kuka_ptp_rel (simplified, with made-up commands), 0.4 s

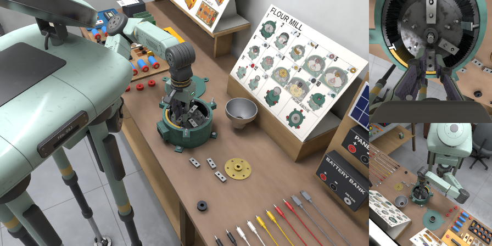R joints -32 106 57 139 55 98 65, 413 -181 910, 0 0 -100, 1 -100 0, 16. Torso joints 553. Base. Camera -224 -598 1651, 59 38 -71, 53 -85 0

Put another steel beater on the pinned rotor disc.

PTP_REL {A1 0.02, A2 -0.67, A3 1.61, A4 1.17, A5 1.56, A6 -0.96, A7 -0.36}
GRIP(0.0)
